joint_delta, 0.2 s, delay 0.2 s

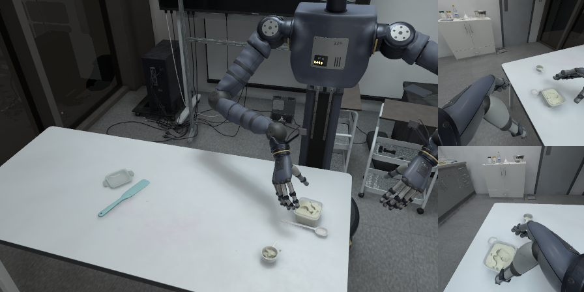R joints 37 33 -63 104 17 -49 93, 547 -18 94, 10 61 -79, 99 -17 0, 96, tips 15 -13 123, 21 106 124, 4 106 125, -13 107 122, -28 103 103. L joints 50 67 -65 103 87 -34 33, 540 231 172, -7 -58 -81, -99 10 2, 96, tips 15 13 123, 21 -105 124, 4 -106 126, -13 -107 122, -28 -103 103. Torso joints 713. Camera 1486 27 964, -76 -27 -59, -30 95 -4

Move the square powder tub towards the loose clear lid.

R484460483438455535515500t500501500i500500500m500500500r500500500l500502500 Lt500500501i500500500m500500500r500500500l500499499
